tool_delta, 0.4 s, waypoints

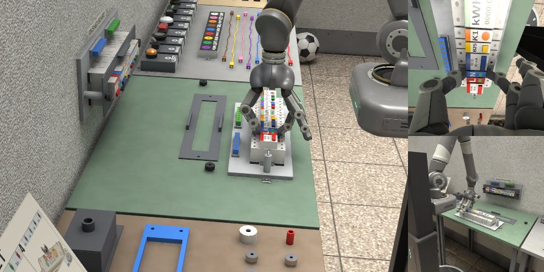R 196 752 1532, 0 99 -12, 100 -2 -9, 38, tips 0 -31 175, 30 94 176, 0 30 176, -30 99 175. Camera 837, 2 45 89, 100 -4 0

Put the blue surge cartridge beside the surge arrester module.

R500499499500500500508t500496500i500500500m500503500r500500500
